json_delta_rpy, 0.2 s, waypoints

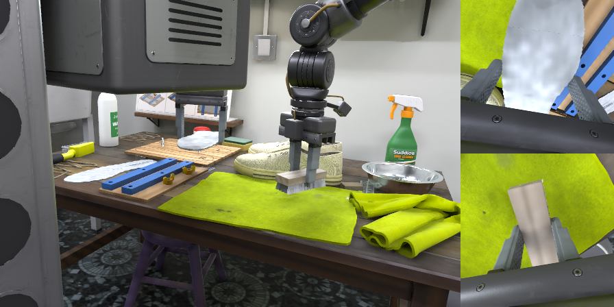R 446 -92 78, 0 0 -100, -27 -96 0, 36. L 400 155 126, 0 0 -100, -47 88 0, 88. Base. Camera -210 -432 291, 75 61 -24, 64 -77 4

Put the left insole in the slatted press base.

{"right": {"position": {"x": -43.5, "y": 13.7, "z": -5.1}, "rotation": {"roll": 0.0, "pitch": 0.0, "yaw": 23.0}, "grip": 0.00}, "left": {"position": {"x": 44.8, "y": 41.5, "z": 1.8}, "rotation": {"roll": 0.3, "pitch": -0.4, "yaw": 12.5}, "grip": 0.71}, "base": {"forward": 0.1, "left": 0.0, "turn_left": 0.0}}
